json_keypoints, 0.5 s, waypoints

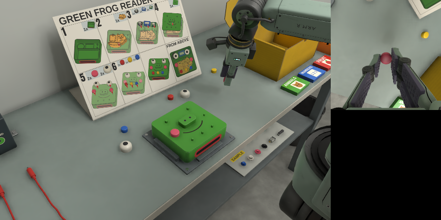R 672 -227 74, 26 -14 -96, 70 -66 28, 21. Camera 162 342 555, 64 -42 -64, -56 -83 -1
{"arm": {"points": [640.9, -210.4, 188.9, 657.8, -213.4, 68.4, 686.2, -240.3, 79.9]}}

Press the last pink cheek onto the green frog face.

{"arm": {"points": [603.8, -101.3, 217.3, 600.0, -92.9, 96.7, 621.8, -112.8, 98.3]}}
